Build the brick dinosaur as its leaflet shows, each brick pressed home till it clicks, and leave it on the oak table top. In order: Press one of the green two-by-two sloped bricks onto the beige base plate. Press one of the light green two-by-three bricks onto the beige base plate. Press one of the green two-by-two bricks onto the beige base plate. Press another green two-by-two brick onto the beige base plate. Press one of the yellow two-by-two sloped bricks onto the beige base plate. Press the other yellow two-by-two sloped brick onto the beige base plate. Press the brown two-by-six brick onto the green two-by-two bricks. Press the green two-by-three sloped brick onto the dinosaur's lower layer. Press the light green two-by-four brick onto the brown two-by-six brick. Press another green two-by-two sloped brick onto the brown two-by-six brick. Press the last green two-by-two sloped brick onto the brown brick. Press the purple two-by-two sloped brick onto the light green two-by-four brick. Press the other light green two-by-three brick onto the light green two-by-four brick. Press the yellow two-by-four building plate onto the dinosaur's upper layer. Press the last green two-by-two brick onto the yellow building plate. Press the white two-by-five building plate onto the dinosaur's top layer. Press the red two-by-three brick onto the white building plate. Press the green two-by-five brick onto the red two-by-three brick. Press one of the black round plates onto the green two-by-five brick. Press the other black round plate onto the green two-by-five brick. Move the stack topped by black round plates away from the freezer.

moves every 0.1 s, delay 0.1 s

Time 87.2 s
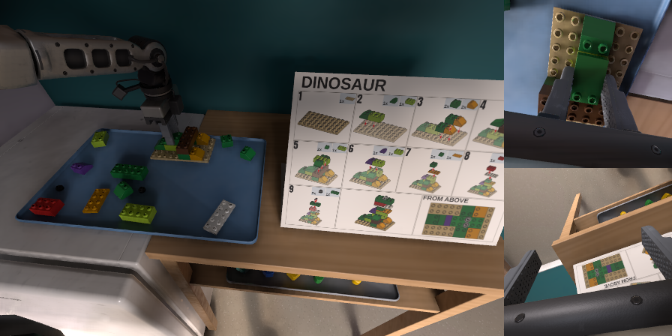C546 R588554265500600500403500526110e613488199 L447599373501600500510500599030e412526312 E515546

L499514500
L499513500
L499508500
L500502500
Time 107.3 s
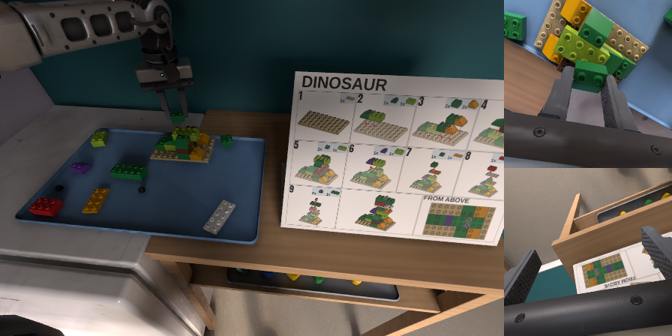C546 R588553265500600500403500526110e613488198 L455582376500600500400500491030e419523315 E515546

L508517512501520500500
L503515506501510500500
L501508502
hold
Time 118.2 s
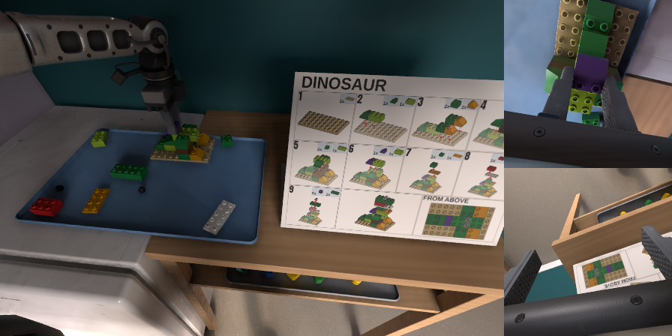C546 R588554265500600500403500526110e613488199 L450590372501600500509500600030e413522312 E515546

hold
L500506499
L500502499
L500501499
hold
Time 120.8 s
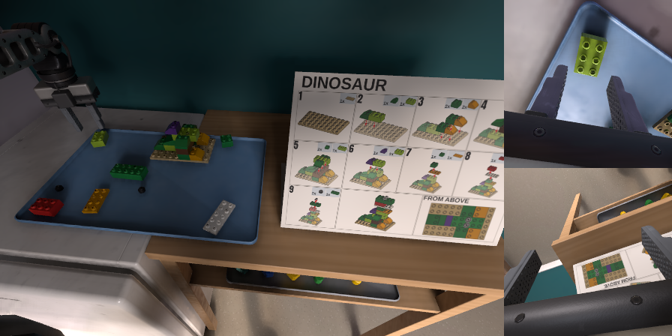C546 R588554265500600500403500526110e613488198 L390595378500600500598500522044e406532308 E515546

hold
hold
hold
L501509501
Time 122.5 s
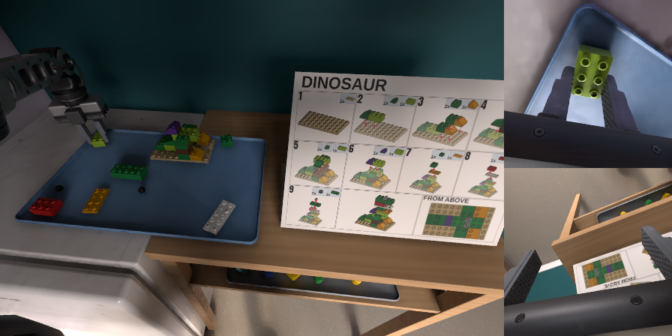C546 R588554265500600500403500526110e613488198 L391606378501600500598500522030e410538310 E515546

L500501500500500500490
hold
L500500500
hold
hold
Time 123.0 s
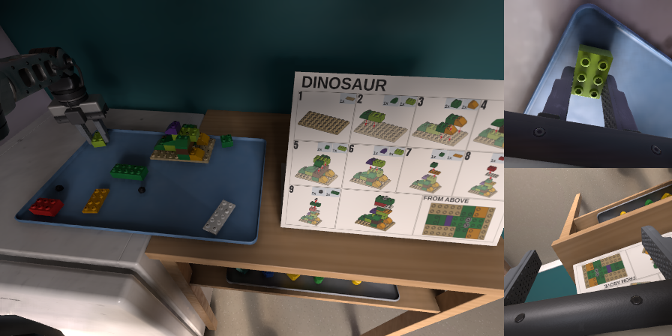C546 R588554265500600500403500526110e613488198 L391606378501600500598499522030e409538310 E515546

hold
L500494500
L502486500500502500500
L515477499500512500500
L530472497500524500500
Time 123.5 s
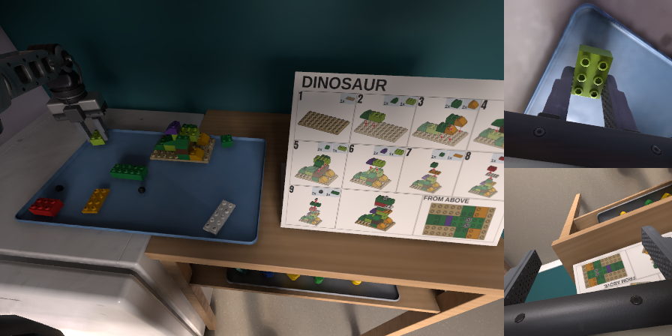C546 R588554265500600500403500526110e613488198 L391603378501600500598500520030e408536309 E515546

Re500500500 L542472495500534500500e485477489
L548475494500540500500
L552477494500542500500
L553477494500542499500
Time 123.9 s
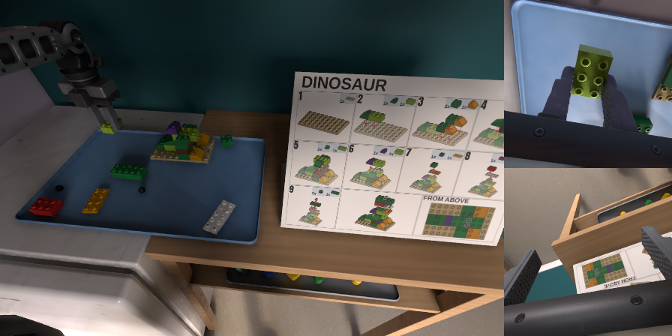C546 R588554265500600500403500526110e613488198 L410591376500600500594500467030e402526305 E515546

L552477494499542499500
L552479495499542500500
L552483495500542500500
L552486494500542500500
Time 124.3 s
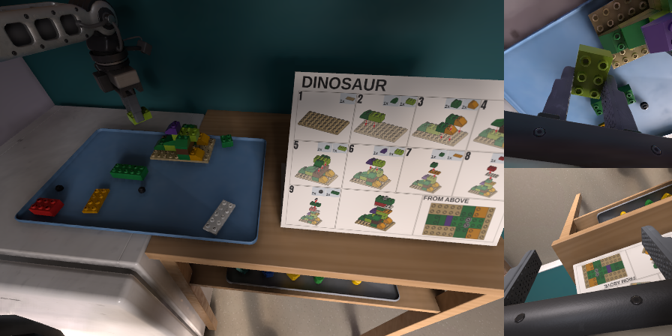C546 R588554265500600500403500526110e613488198 L432581374500600500557500418030e406523308 E515546

L551489494500542500500e519493511
L549493495500540500500e521493511
L536505496500529499500
L521515498500517499500
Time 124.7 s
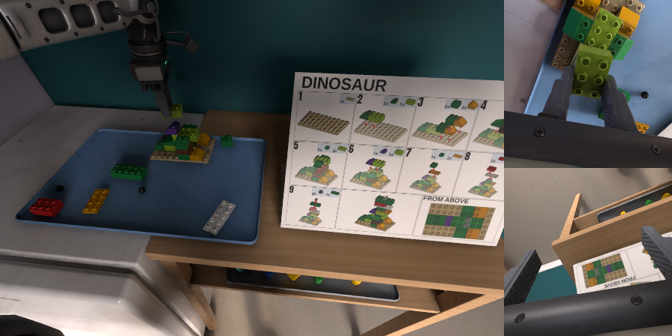C546 R588554265500600500403500526110e613488198 L453578372500600500501500400030e414521312 E515546

L509515499500508500500
L503509500
hold
hold
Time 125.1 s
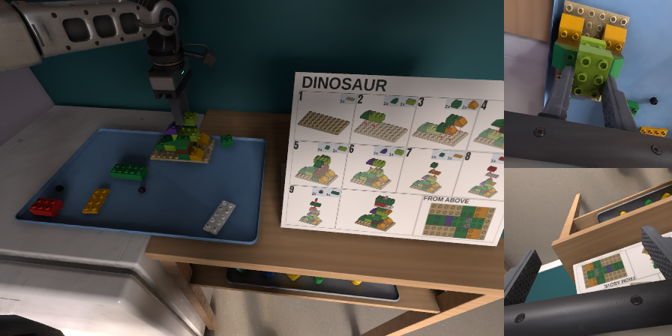C546 R588554265500600500403500526110e613488198 L457582371500600500490500400030e415522313 E515546

hold
L499504500
L498508500
L498510500
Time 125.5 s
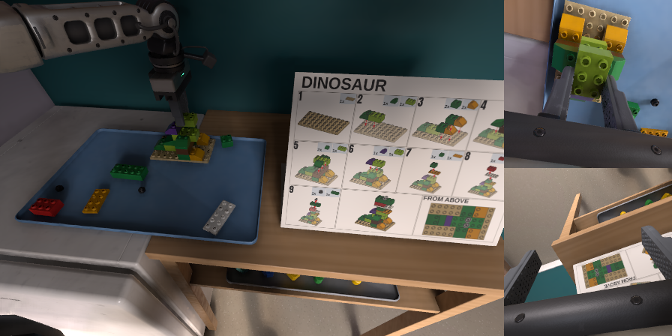C546 R588554265500600500403500526110e613488198 L457584371500600500491500400030e415523313 E515546

L499510500
L499509500
L499508500
L499506500
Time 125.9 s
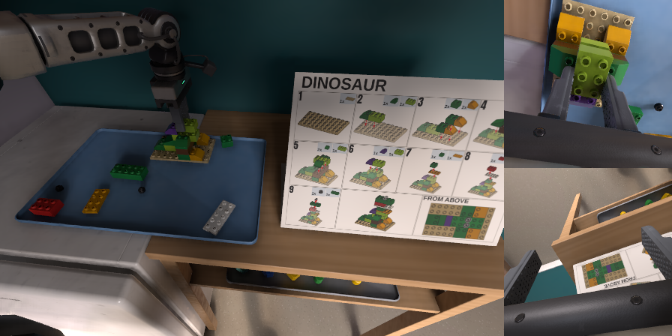C546 R588554265500600500403500526110e613488198 L456588371500600500491500400030e415525313 E515546

L500505500
L500507500
L500510500
L500514500
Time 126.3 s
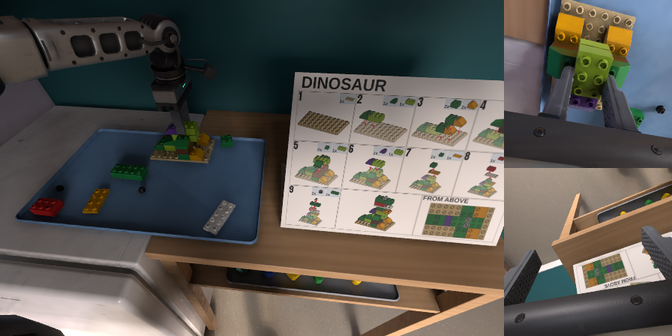C546 R588554265500600500403500526110e613488199 L456589372500600501491501400030e415525313 E515546

L500515500499500500500
L500514500
hold
L500508500
L500503500
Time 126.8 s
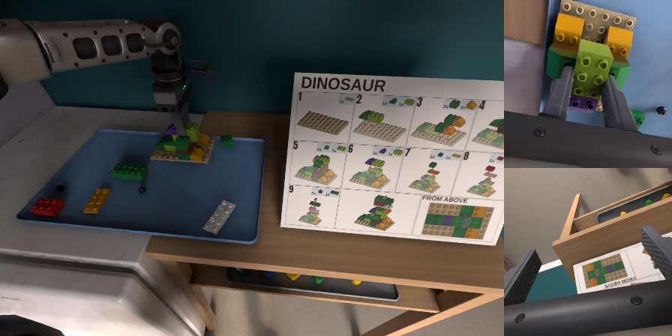C546 R588554265500600500403500526110e613488199 L456590372500600500491500400030e415526314 E515546

L500501500
hold
hold
L500500500500500500511
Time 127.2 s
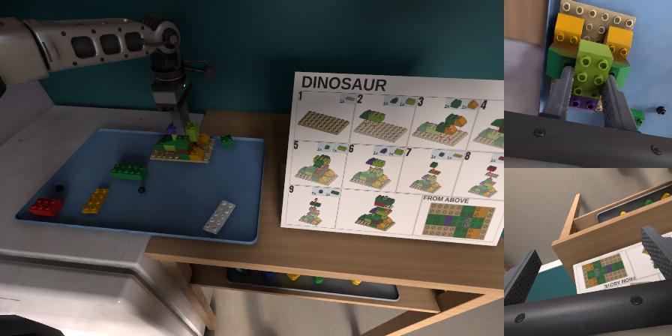C546 R588554265500600500403500526110e613488198 L456590371500600500491500400030e415526313 E515546

L500498500
L500491500
L499483498500498500504
L490481489500489500500
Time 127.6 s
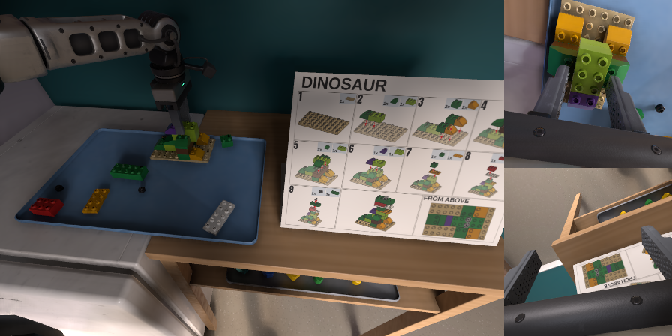C546 R588554265500600500403500526110e613488198 L456586371500600500492500400045e414524313 E515546

L479484479500478500500
L470491470500469500500
L466498465499464500500e460498470
L465503463499461500500e461502467
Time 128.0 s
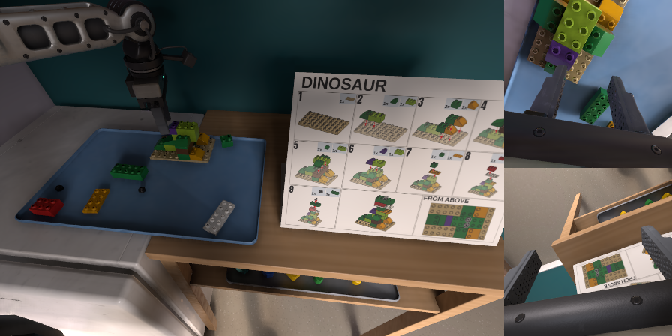C546 R588554265500600500403500526110e613488198 L445582359500600500533500405045e400522303 E515546

L465505463500461500500e463505464
L464507463500461500500e466508462
L464508462499461500500e469510460
L464509463499461500500
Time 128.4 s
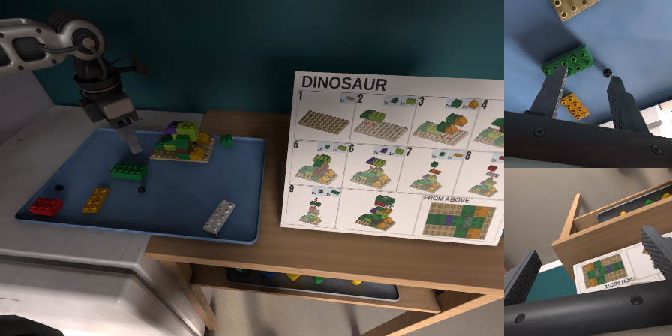C546 R588553265500600500403500526110e613488198 L429585343500600500579500439045e385525287 E515546

L465509463499461500500
L466509464499462500500
L468511467500465500500
L478516477500476500500
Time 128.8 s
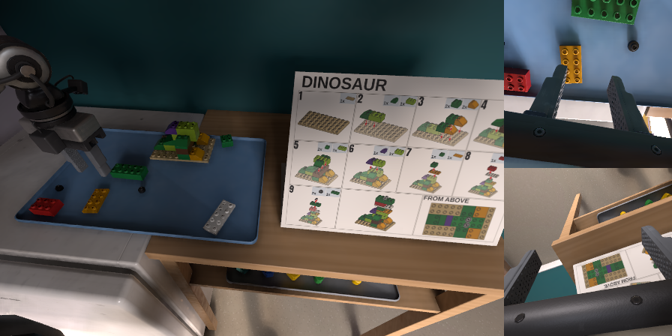C546 R588554265500600500403500526110e613488198 L417588330501600500599499484045e377530272 E515546

L488520488499488500500
L496516496499496501500
L499509499
L501503500500500500500
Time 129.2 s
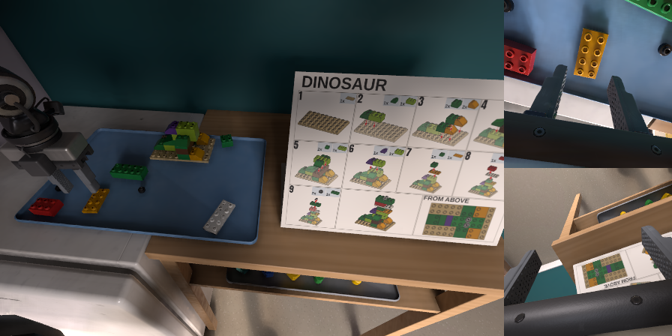C546 R588554265500600500403500526110e613488198 L412595325500600500600500501045e375533263 E515546

L500501500
hold
hold
L500511500
L500522500
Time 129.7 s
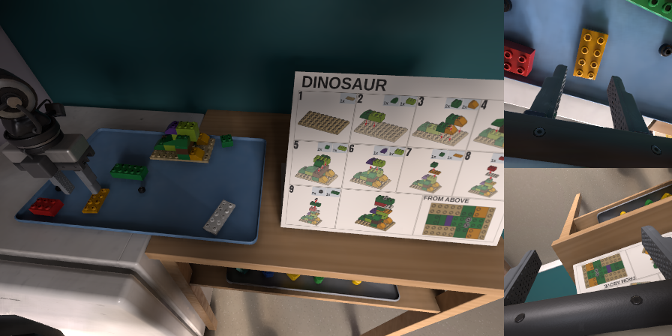C546 R588554265500600500403500526110e613488198 L412595325500600500600500501045e375533263 E515546

L500527500
L500524500
L500516500
L500508500
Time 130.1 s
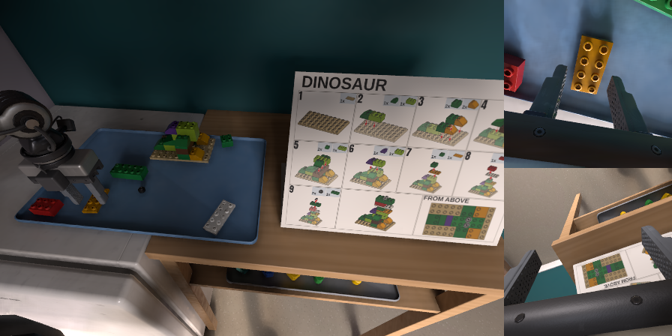C546 R588554265500600500403500526110e613488198 L412606325500600499600500501045e375533266 E515546

L500503500
hold
hold
L500500500500500500460
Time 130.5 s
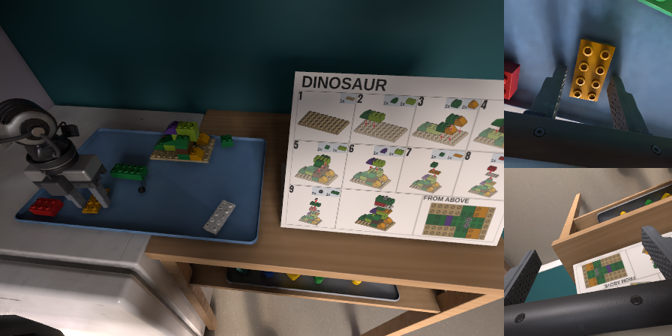C546 R588554265500600500403500526110e613488198 L412608325500600500600500501045e375533266 E515546

L500500500500500500460
L500500500500500500469
hold
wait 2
L500493500
